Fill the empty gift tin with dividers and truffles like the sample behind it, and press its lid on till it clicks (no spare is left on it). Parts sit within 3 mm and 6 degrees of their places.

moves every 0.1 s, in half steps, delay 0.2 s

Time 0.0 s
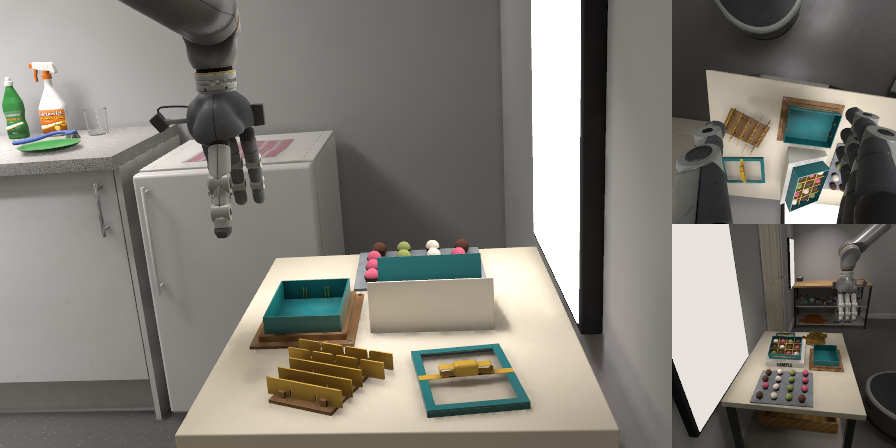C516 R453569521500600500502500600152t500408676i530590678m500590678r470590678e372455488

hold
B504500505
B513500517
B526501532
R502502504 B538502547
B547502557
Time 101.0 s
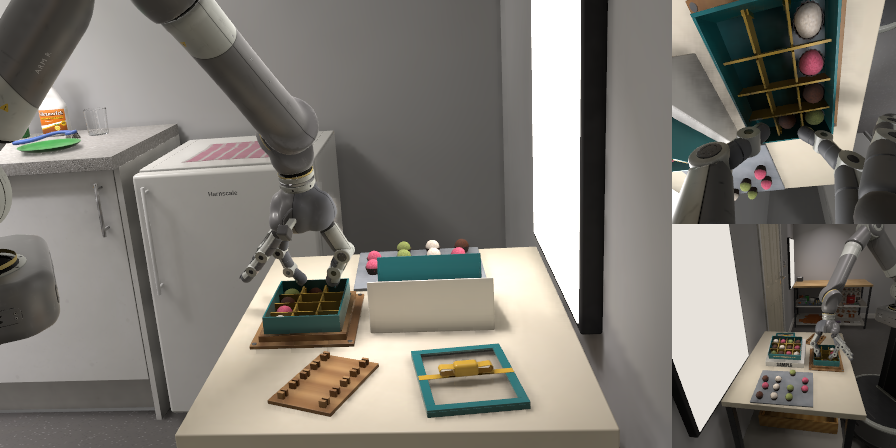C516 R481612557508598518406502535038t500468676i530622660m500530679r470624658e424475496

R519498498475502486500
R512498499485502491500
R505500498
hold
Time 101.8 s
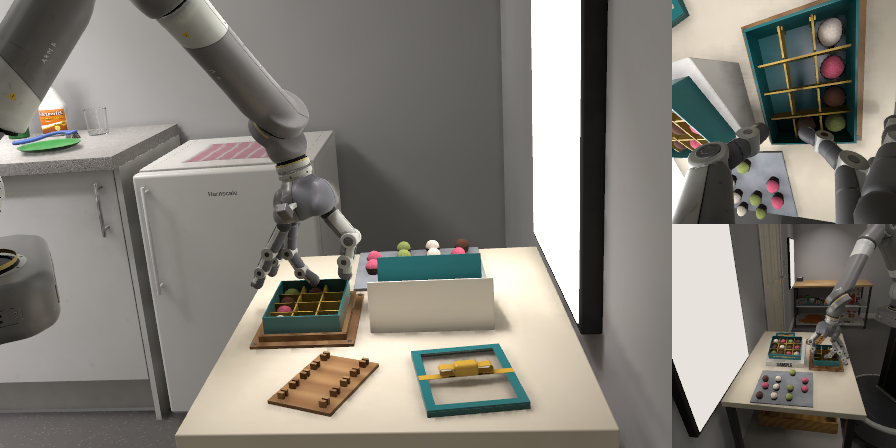C516 R485611556521597493408522533039t500468676i530625657m500530679r470624657e418474514

R500508500
R498506499
R495504502
R492502503m500501500
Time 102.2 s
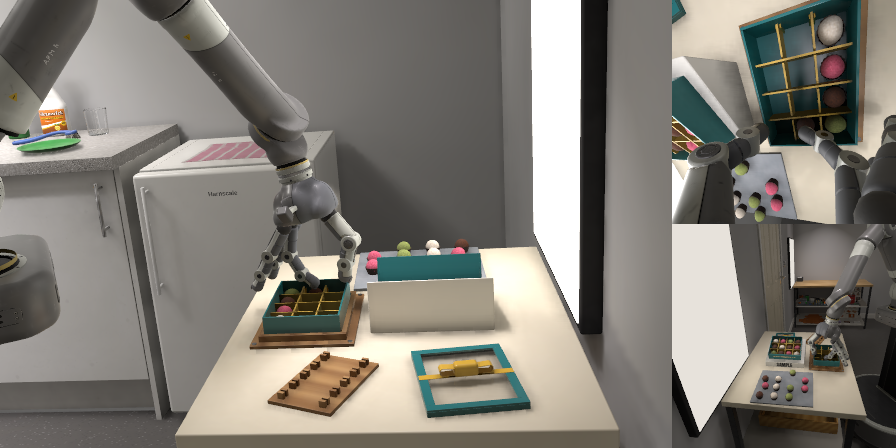C516 R485612556521597493408523533039t500468676i530625657m500530678r470624657e419474515

Rm500502500
R498498499m500503500
R500490500
R502482501
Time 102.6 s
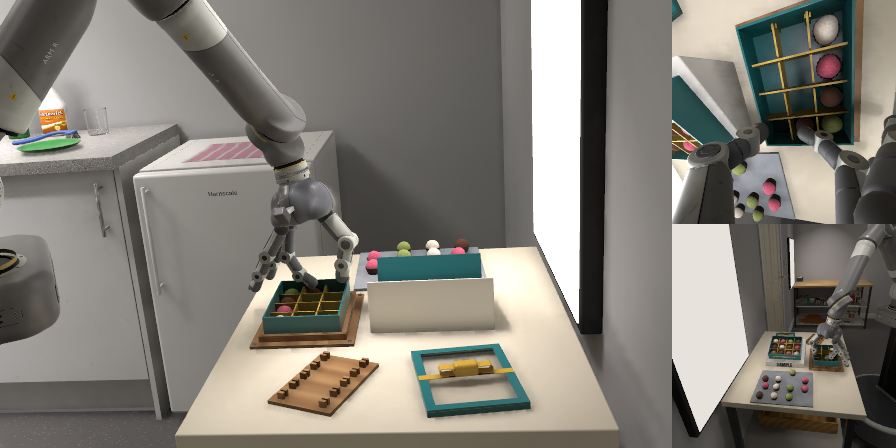C516 R484612556521597493408523533038t500468676i530625657m500529678r470624657e418474515

R507480508499502502500m500500501
R518484517499504502500m500499500
R534486536503510503500m500499500
R549486551506516505500
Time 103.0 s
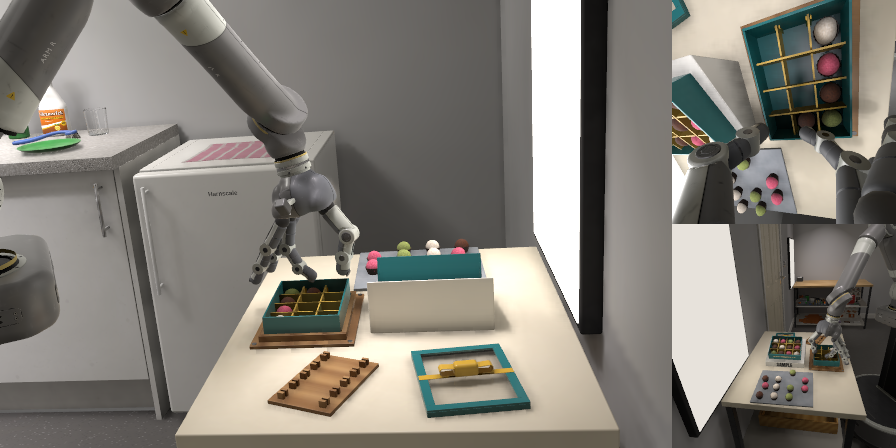C516 R485609557521598493409522534040t500468676i530625657m500531678r470624657e418473514

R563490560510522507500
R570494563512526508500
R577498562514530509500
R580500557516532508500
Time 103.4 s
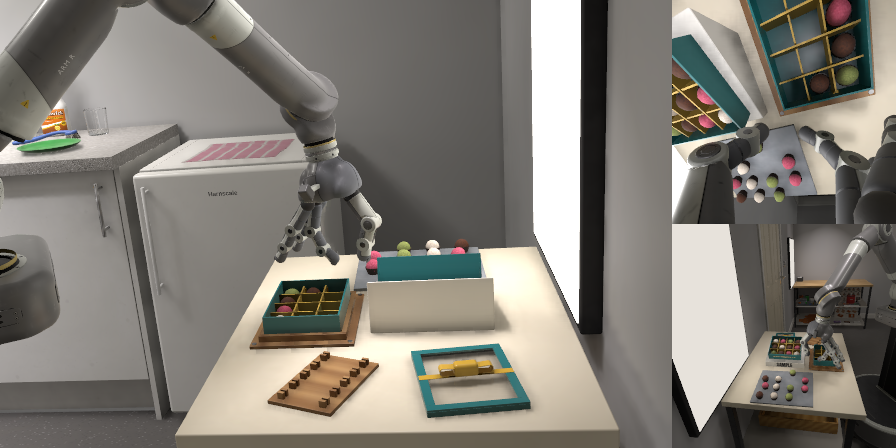C516 R495606567516599495412517545040t500468676i530625657m500531678r470624657e425480518

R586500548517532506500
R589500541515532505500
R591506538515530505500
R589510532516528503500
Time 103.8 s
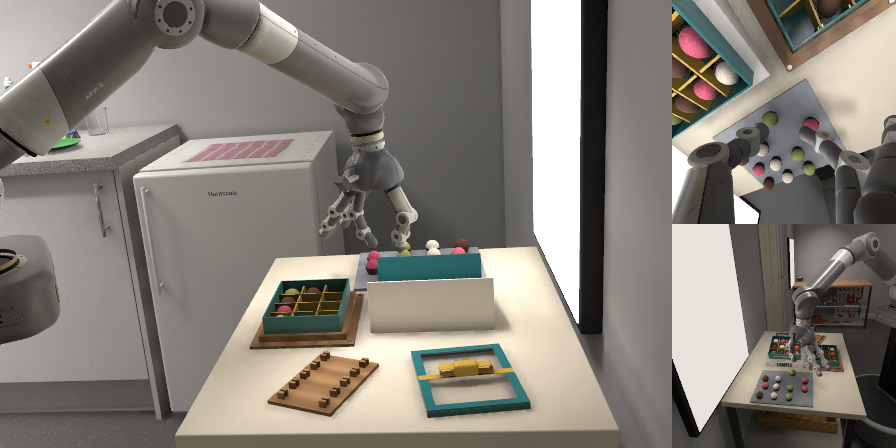C516 R512606580509600502425505566040t500468676i530625657m500531678r470624657e437495523

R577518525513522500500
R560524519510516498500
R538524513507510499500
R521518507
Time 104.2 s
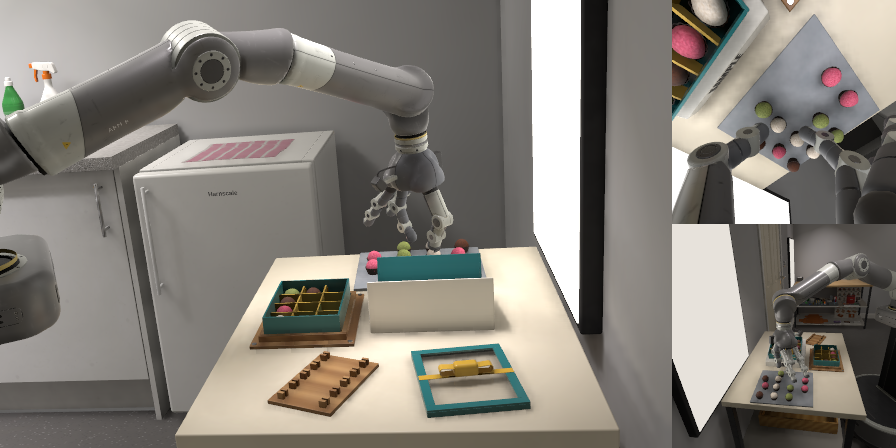C516 R533609588506599512442494582040t500468676i530625657m500531678r470624657e447515528

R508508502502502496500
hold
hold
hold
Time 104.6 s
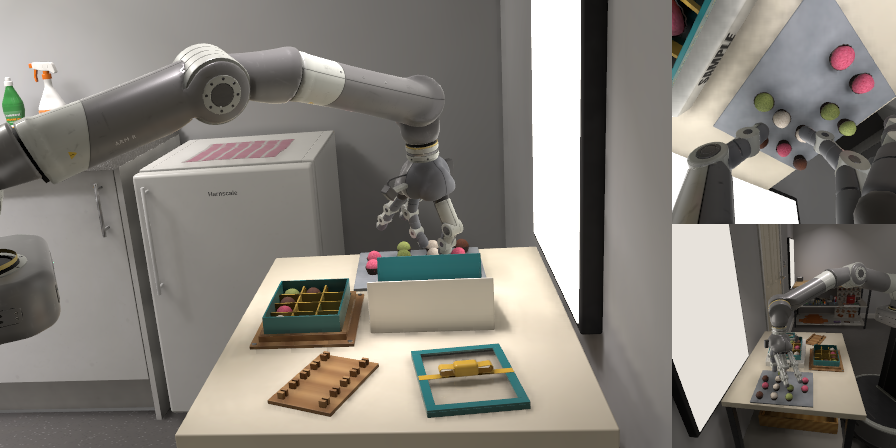C516 R536613590508599514446493584040t500468676i530625657m500531678r470624657e449524529

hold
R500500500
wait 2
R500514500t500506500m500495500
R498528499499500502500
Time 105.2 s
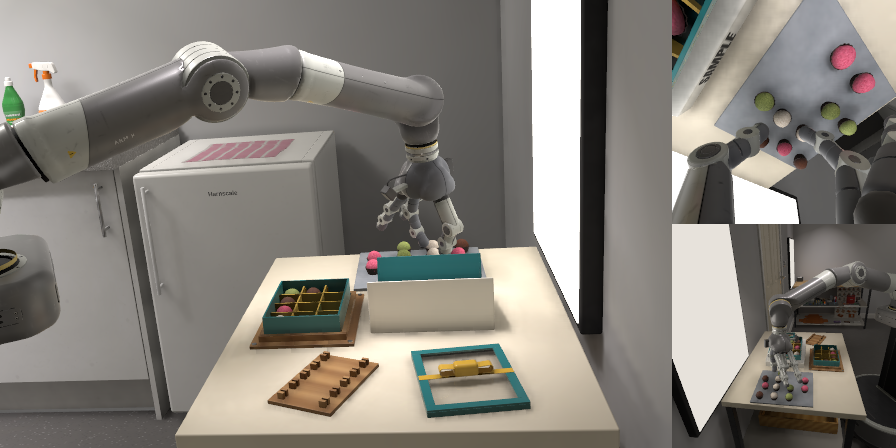C516 R537612590508599514445493584040t500468676i530625657m500531678r470624657e449523529

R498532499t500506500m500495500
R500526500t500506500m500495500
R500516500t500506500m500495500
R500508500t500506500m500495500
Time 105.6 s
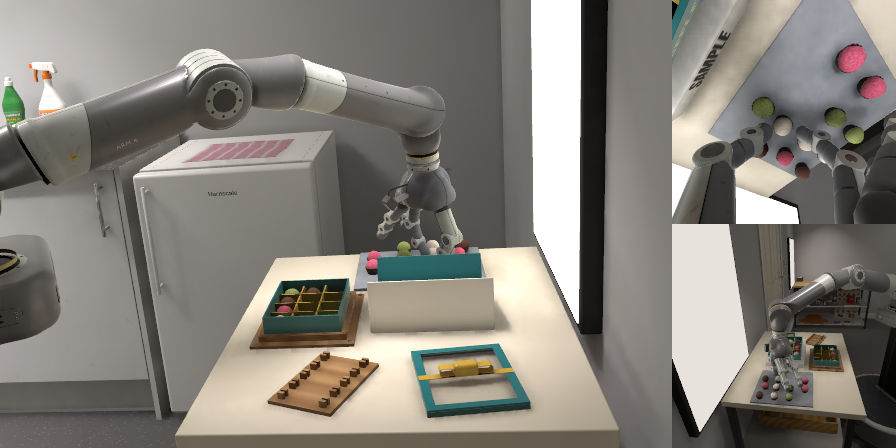C516 R536617590507599514446492584030t500473676i530625657m500526678r470624657e450526530

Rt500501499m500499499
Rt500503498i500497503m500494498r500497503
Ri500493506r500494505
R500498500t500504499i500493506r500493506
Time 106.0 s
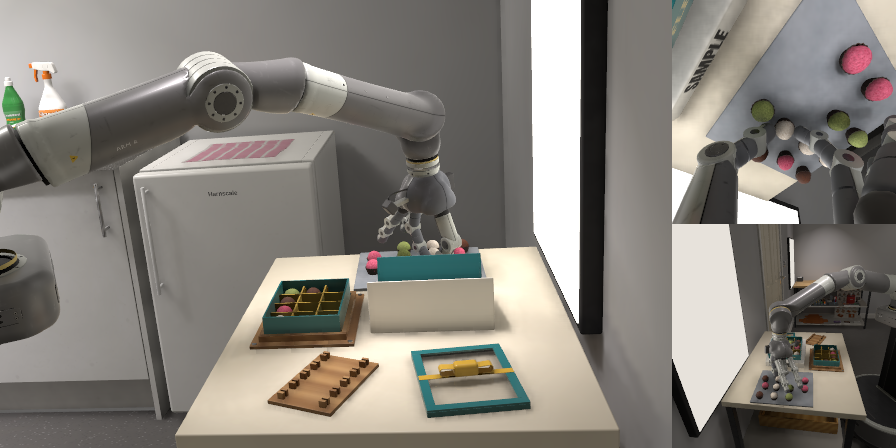C516 R536619590507599514446493584024t500476676i530625657m500524678r470624657e450527530

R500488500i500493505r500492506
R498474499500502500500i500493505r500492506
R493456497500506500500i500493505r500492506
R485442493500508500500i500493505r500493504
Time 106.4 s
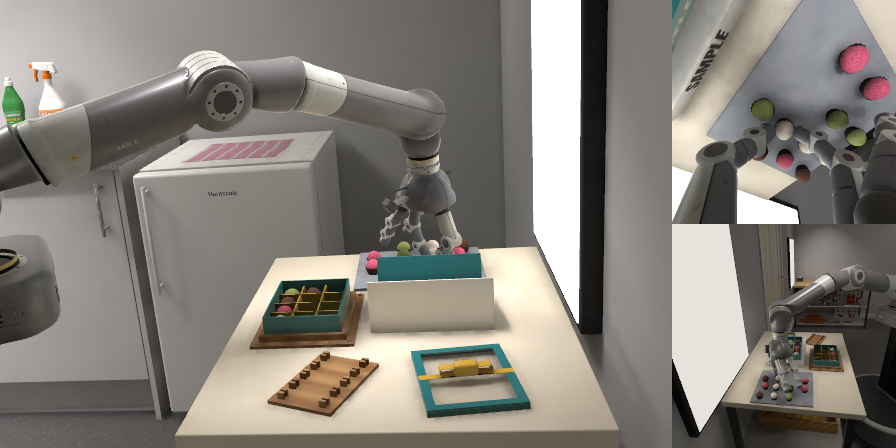C516 R536619590507599514446492584022t500477676i530618663m500523678r470618663e450526530

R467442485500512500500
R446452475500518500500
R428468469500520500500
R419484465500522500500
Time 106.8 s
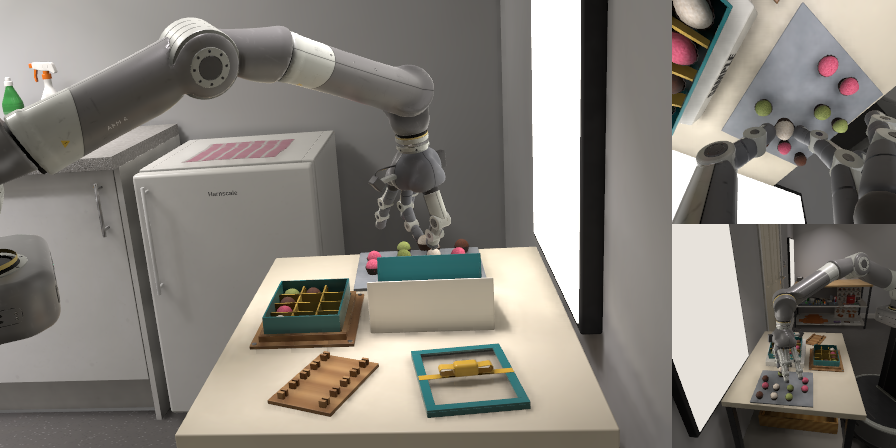C516 R531607587509599513453493588022t500477676i530609669m500523678r470608669e446514527

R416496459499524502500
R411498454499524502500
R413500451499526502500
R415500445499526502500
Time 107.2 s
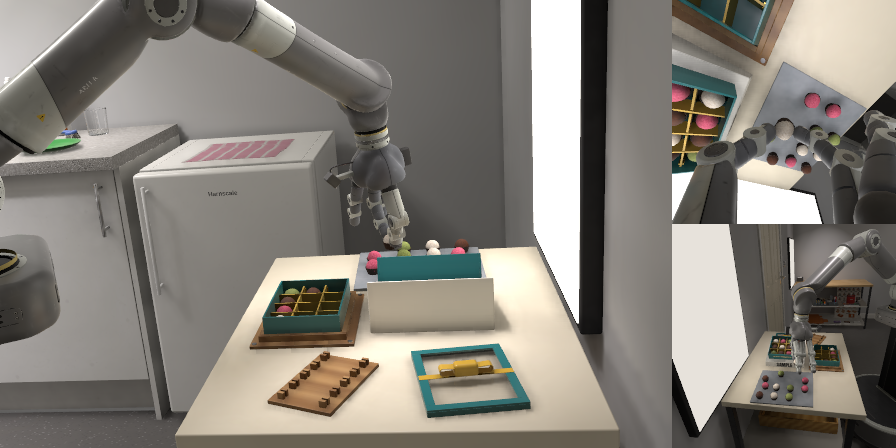C516 R513603579512599512469492595022t500477676i530609669m500523678r470608669e435492520

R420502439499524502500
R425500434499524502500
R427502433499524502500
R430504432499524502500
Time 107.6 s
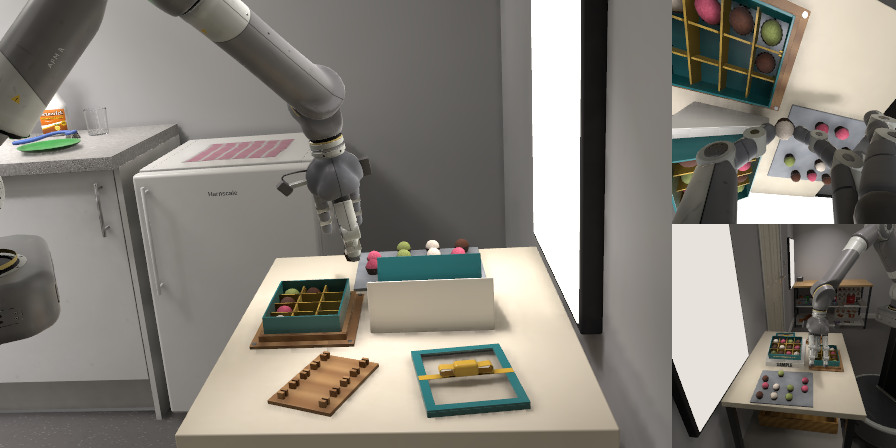C516 R495603566514599510489492599022t500477676i530609669m500523678r470608669e422477515

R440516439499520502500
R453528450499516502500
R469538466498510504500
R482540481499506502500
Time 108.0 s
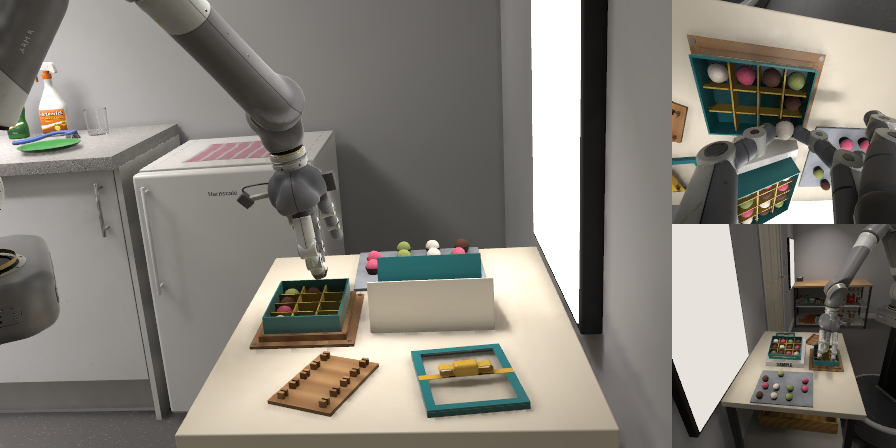C516 R482605553516598508504492600022t500477676i530609669m500523678r470608669e411468510

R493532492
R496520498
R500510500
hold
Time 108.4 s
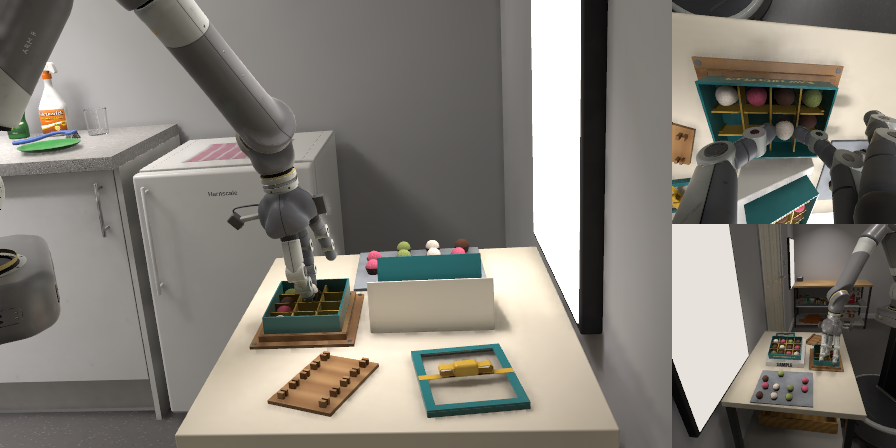C516 R477613548515599507510492599022t500477676i530609669m500523678r470608669e412469510

hold
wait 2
R499498497t500502499m500497499
R498498495t500501500m500499500
R498498495t500499500m500501500
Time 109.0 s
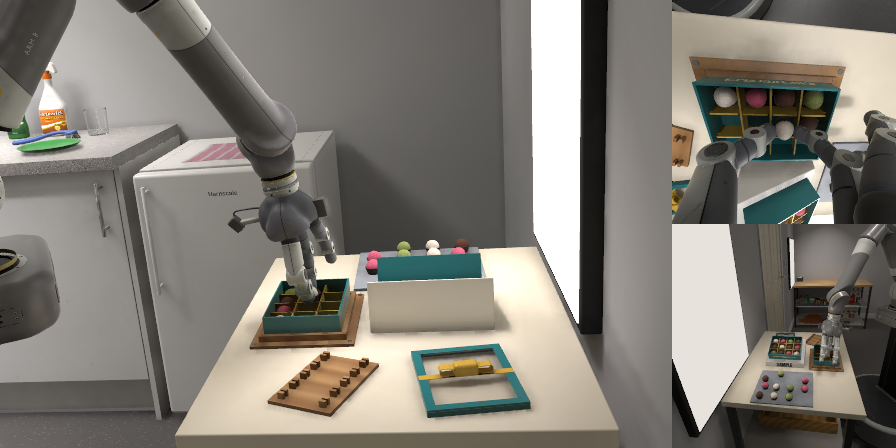C516 R477614548515599506510492599022t500477676i530609669m500523678r470608669e413470511

Rt500498500m500502500
hold
Rt500498500i500505497m500501500r500505497
Rt500498500i500510493r500510494
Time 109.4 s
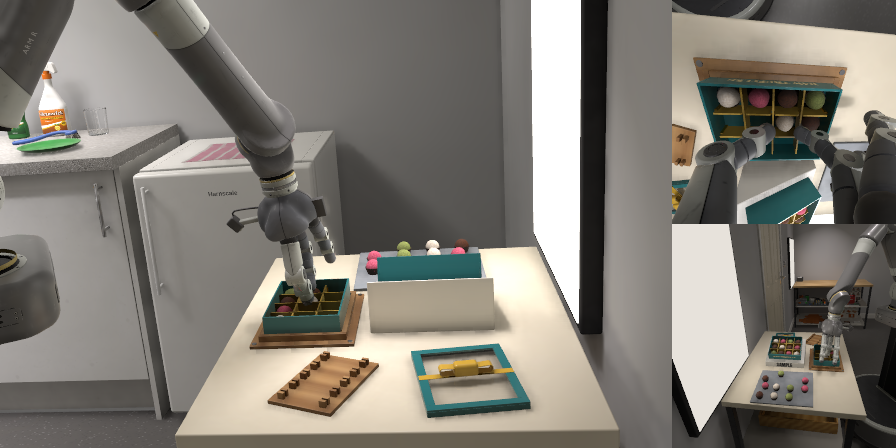C516 R477614547515599506510492599025t500476676i530609669m500524678r470608669e413469510

Ri500512491m500499500r500513491
R502498501t500495500i500510492m500503500r500510493
R506488507t500493500i500507494m500506500r500507494
R513476515500496500500
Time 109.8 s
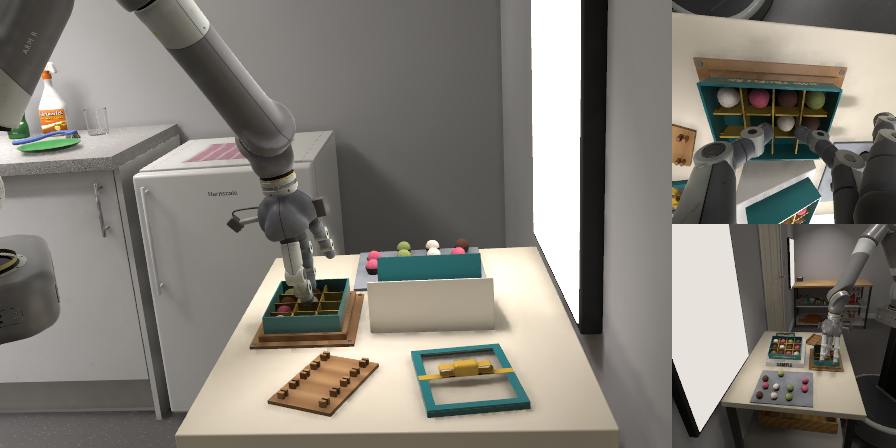C516 R477614547515599506510492599027t500474676i530617663m500525678r470617663e413469510

R527470532499492497500r500502498
R544472549500490496500i500501499
R557480564500484496500
R564490571500480496500
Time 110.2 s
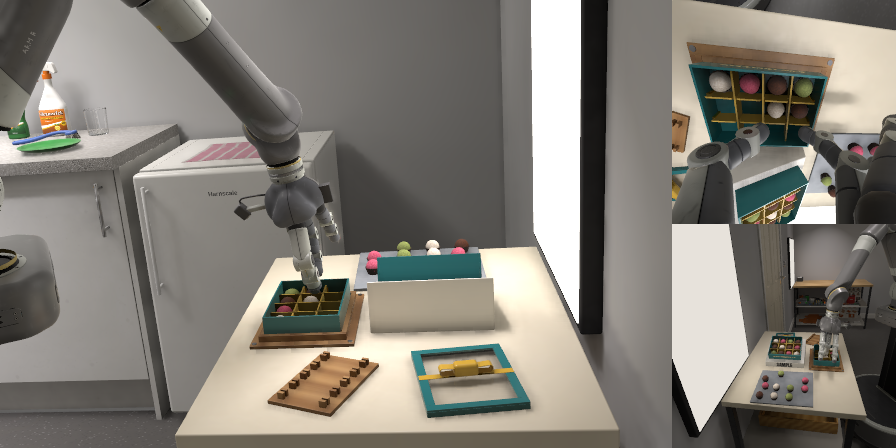C516 R481608552516598507506492600039t500467676i530624658m500530678r470624657e412469511

R570496572501478494500
R574498569500476491500
R579500563502476490500
R583500558502474490500
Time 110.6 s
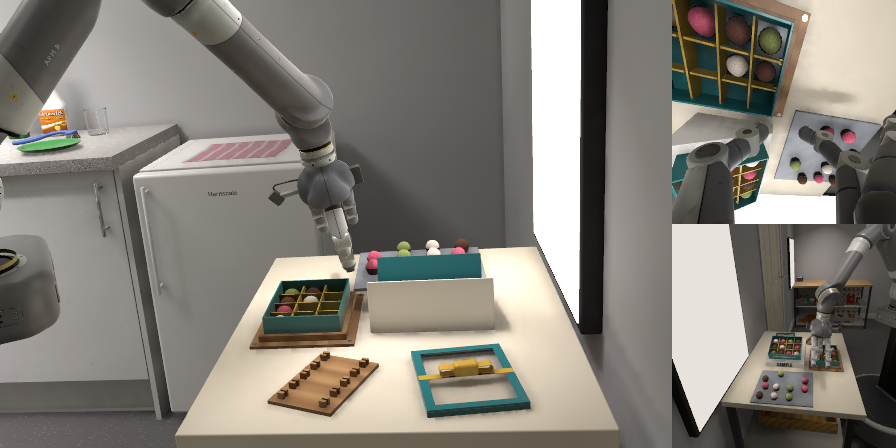C516 R496606568518598509490493599040t500467676i530624657m500530678r470624657e420475516

R589500546502474490500
R592500538504474491500
R598500530504476491500
R601502525504476491500
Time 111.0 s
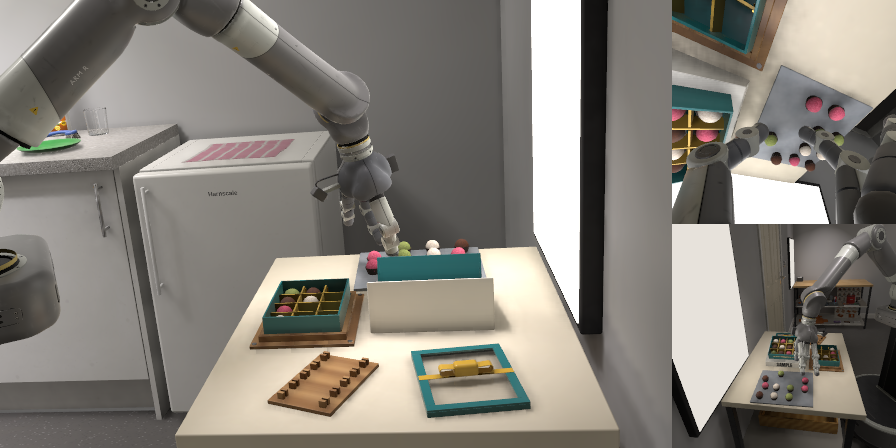C516 R513606579522597513472493596040t500467676i530624657m500530678r470624657e431486520

R599504519504478491500
R597508514505480494500
R585518511505484494500
R566528509503488493500
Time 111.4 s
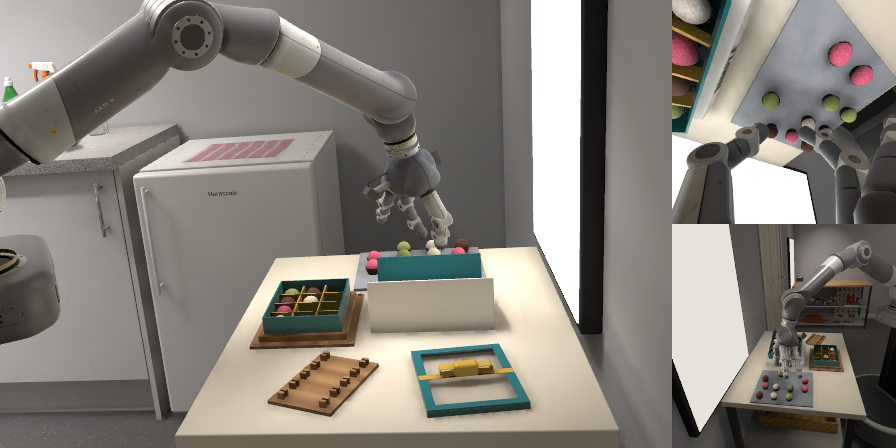C516 R537607586524595520453493588040t500467676i530624657m500530678r470624657e443502520

R541524506503492495500
R522518504
R511510501501498498500
hold
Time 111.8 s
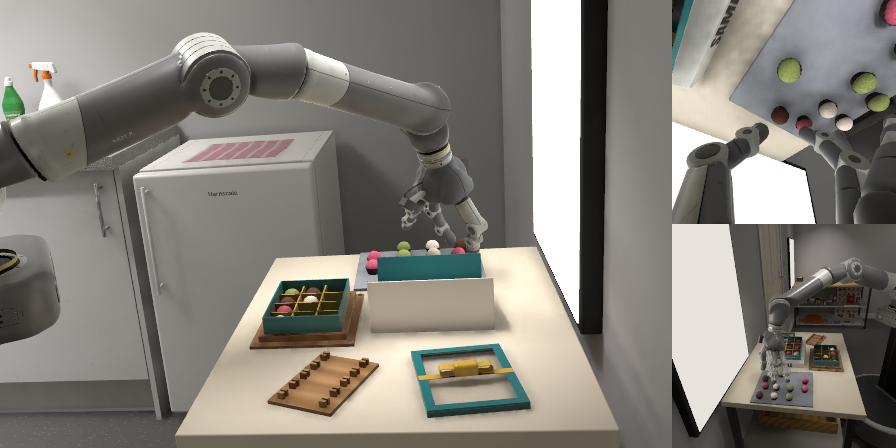C516 R550612588524594524446493584040t500467676i530624657m500530678r470624657e451520522

hold
hold
hold
R500512500t500505500m500496500
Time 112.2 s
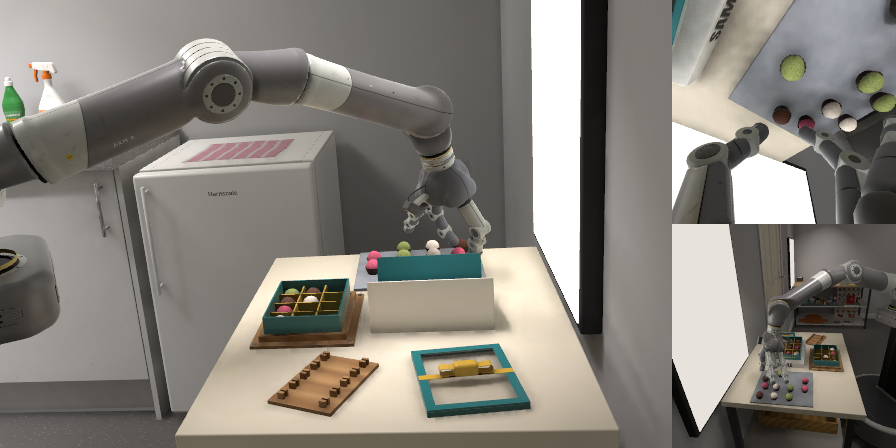C516 R551613588525594525445493583040t500467676i530624657m500530678r470624657e452522522

R500526500500502500500t500506500m500495500
R502532501m500495500
R502528501t500506500m500495500
R500516500t500506500m500495500
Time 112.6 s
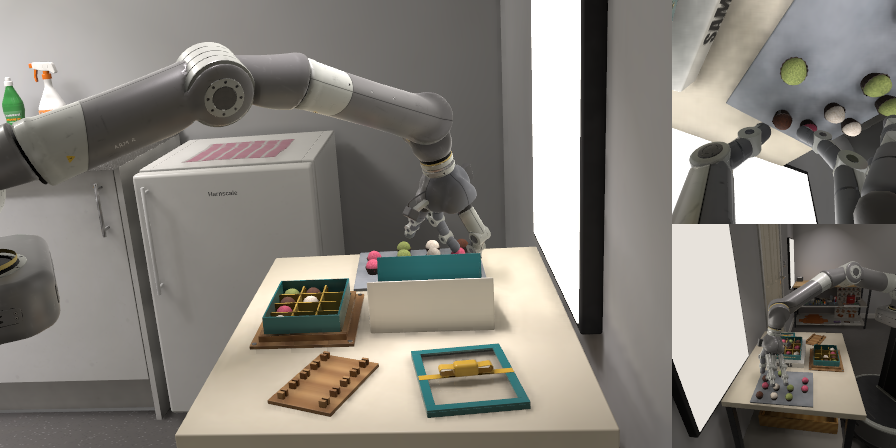C516 R551616588525594524445493583034t500470676i530624657m500528678r470624657e452523522

Rt500506500m500495500
Rt500502500m500495500
Rt500503499i500499501m500496499r500499501
Ri500494505m500495498r500493506
Rt500505498i500493506m500493497
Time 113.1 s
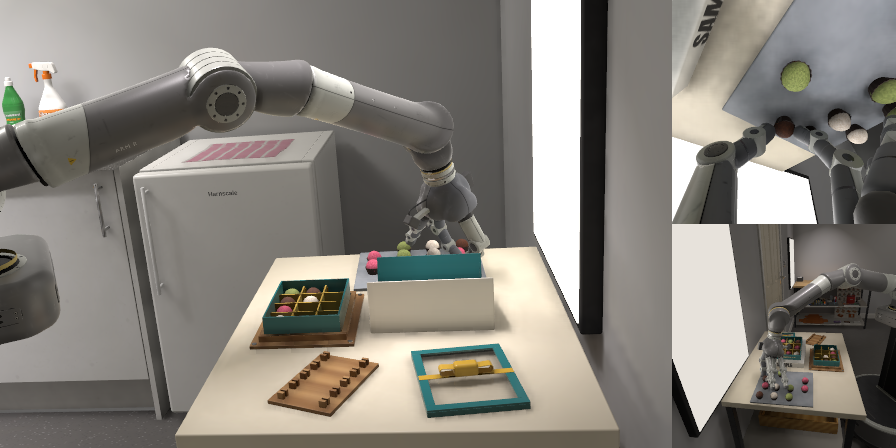C516 R551619588525594524445493584023t500476676i530624657m500523679r470624657e452525523

R501490498i500492506m500493498r500492506
R500474500i500492506m500494498r500492506
R500452500i500493505r500492506
R498434499500498500500i500493505r500493505
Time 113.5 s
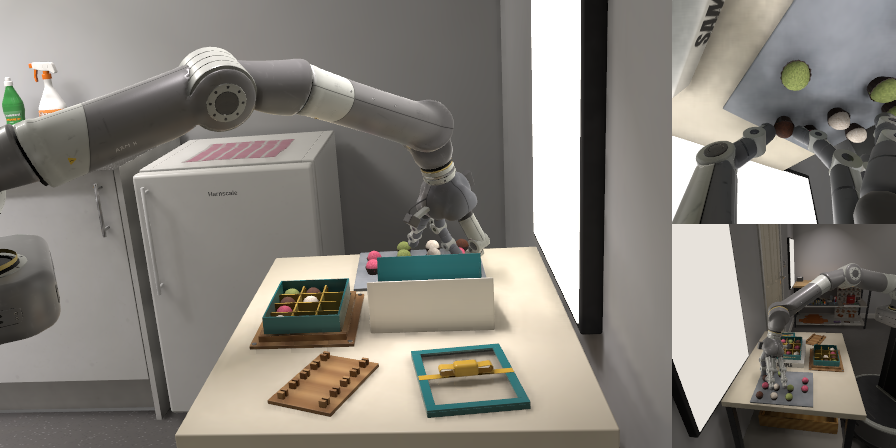C516 R551619588525594524446493584022t500476676i530618663m500522678r470618663e452525523

R492422494
R482420487500498500500
R463432474
R446450464500496500500
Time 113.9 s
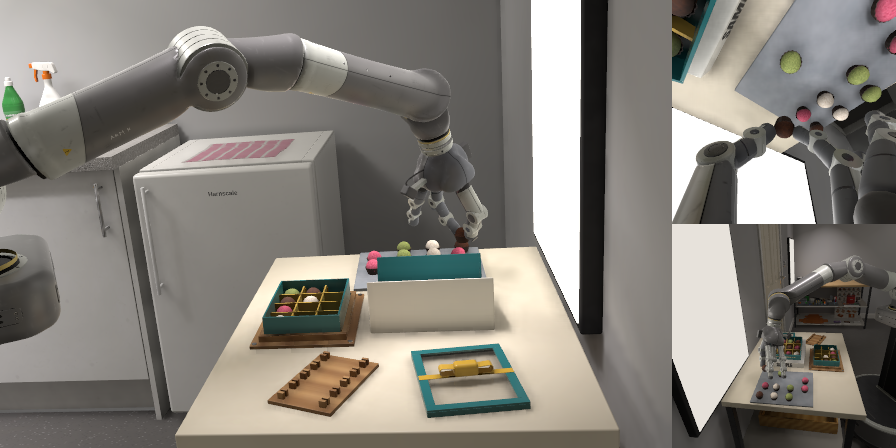C516 R550603587525594525445493583022t500477676i530609669m500522678r470609669e450517521

R431470455
R421486448501496503500
R418496444
R416498444499496502500
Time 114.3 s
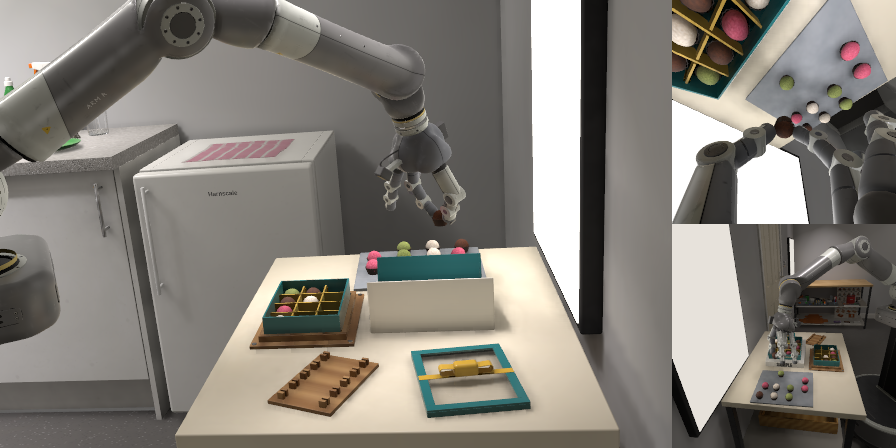C516 R537594579525593526443493582022t500477676i530609669m500522678r470609669e442498512

R415500445
R417500446499496502500
R418502444
R416502443499496502500
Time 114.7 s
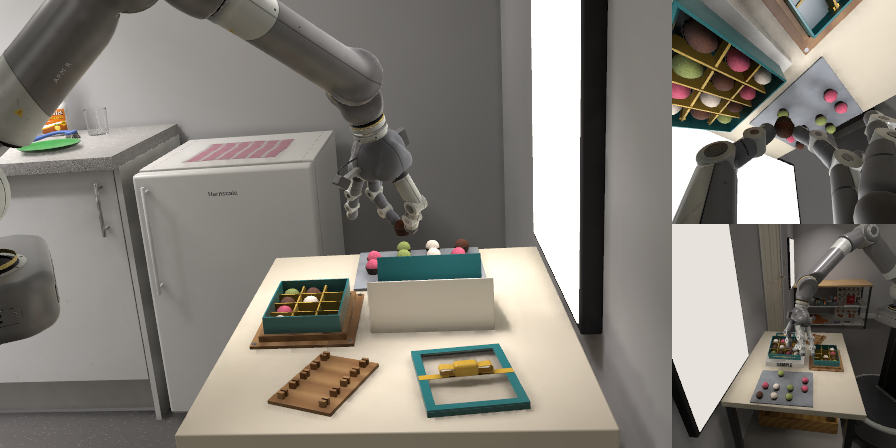C516 R518593566525593526441493580022t500477676i530609669m500522678r470609669e431482501

R417500446
R418500444499496502500
R418502444
R420506445501496503500
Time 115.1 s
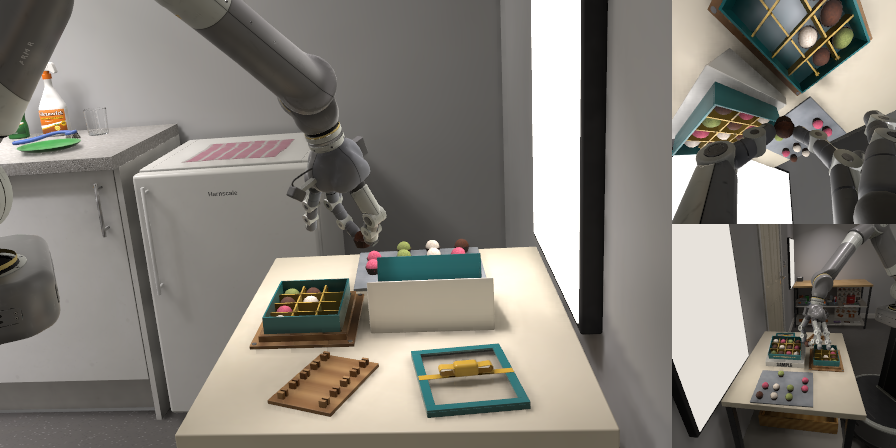C516 R502593555524593527439493579022t500477676i530609669m500522678r470609669e418471492

R424518450
R432534456499496502500
R451550468
R470562479499498502500
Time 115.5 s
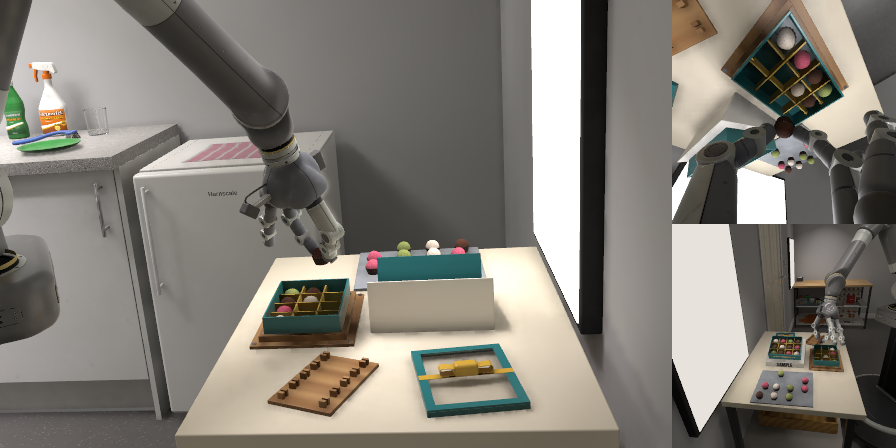C516 R482596541523593528437493577022t500477676i530609669m500522678r470609669e406464486

R485562489
R496552498
R499534502
R500518500
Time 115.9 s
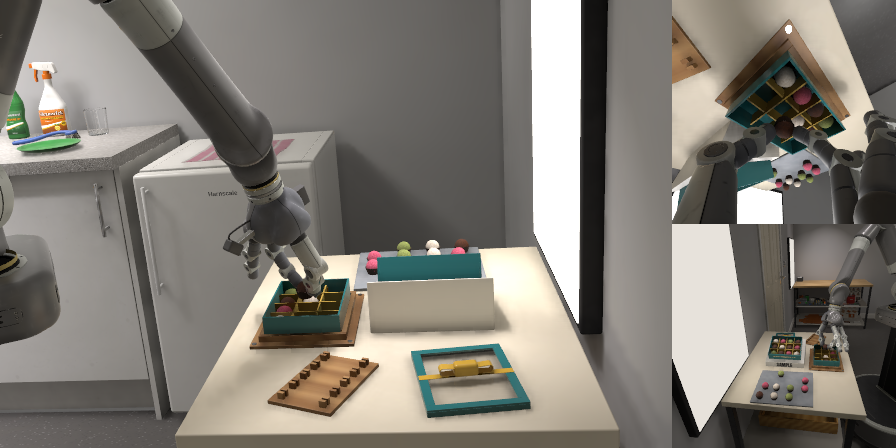C516 R476609538522594528436493576022t500477676i530609669m500522678r470609669e410466484

R501506498
hold
R500500500
hold
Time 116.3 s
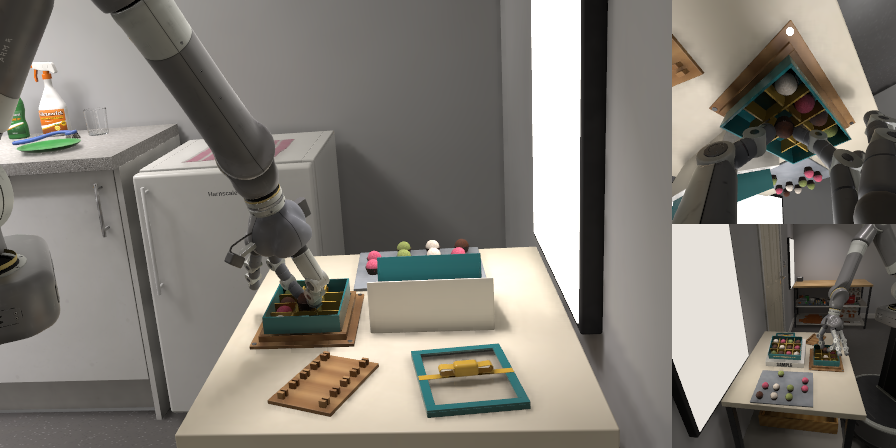C516 R476613538522594527436493576022t500477676i530609669m500522678r470609669e414468485

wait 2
R502498496t500502499m500497499
R503498493t500499500m500499500
R503498493t500498500m500502500
Rt500498500m500502500
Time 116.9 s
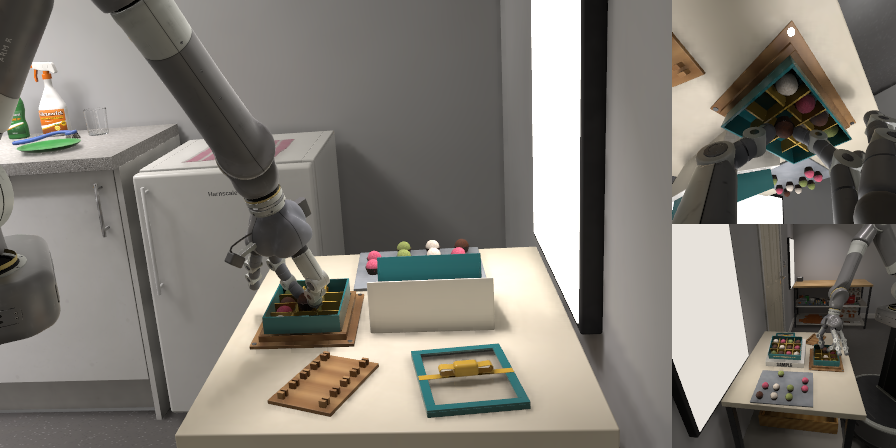C516 R476613537522594527436493576022t500476676i530609669m500522678r470609669e414468484

hold
Ri500508495r500508495
Rt500499500i500512492r500512492
Ri500512491r500512491
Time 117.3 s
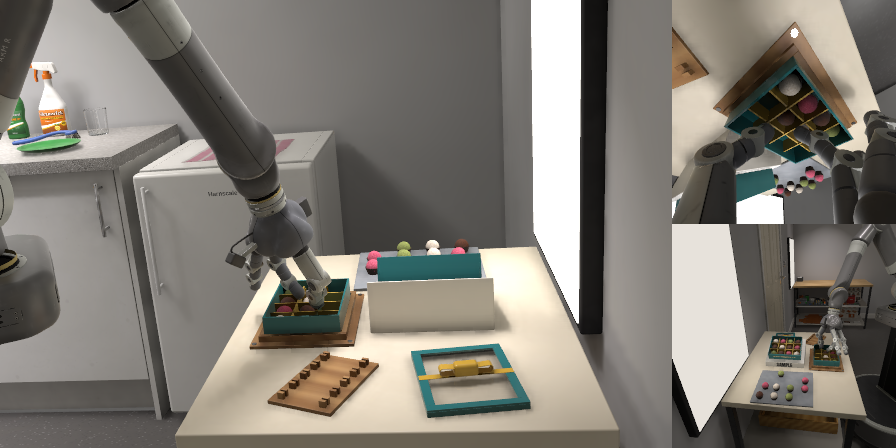C516 R476613536522594527436493576026t500475676i530609669m500524678r470609669e414468484

R499498502t500496500m500504500
R505490509t500493500i500505495m500507500r500505496
R510480520499500502500t500494500i500503497m500506500r500504497
R522474539496498505500i500503497
